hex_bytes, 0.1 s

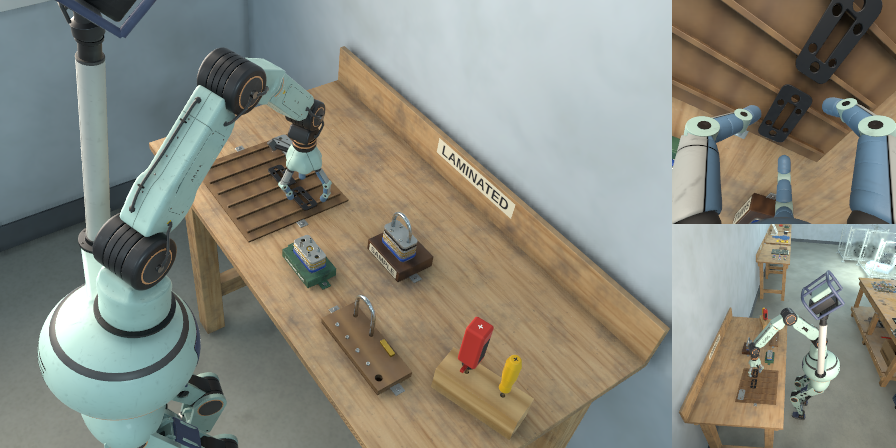R -20 1276 1370, 0 100 0, 82 0 57, 84, tips 0 -38 146, 48 28 147, -49 29 147. Base. Camera 1317, 4 71 70, 100 -5 0

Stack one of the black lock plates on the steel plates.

80080082D80080080067B800800800800800800800800800800800800
